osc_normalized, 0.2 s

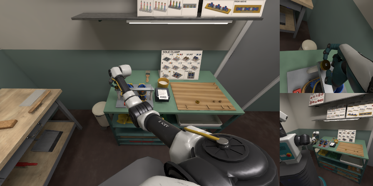R 688 -194 154, 1 -1 -100, 94 33 1, 10, tips 5 30 106, 30 64 108, 6 45 70, -10 42 62, -22 41 56. Base. Head -30 45. Camera 64 -44 710, 61 -35 -71, -50 -87 0

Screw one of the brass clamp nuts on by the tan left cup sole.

[0.000, 0.000, 0.000, 0.000, 0.000, 0.000, 1.00, 0.012, 0.000, -0.001, -0.005, -0.007, -0.002, 0.000, 0.000, 0.000, 0.000, 0.000, 0.000, 0.000, 0.000, 0.000, 0.000, 0.000, 0.000, 0.000, 0.000]
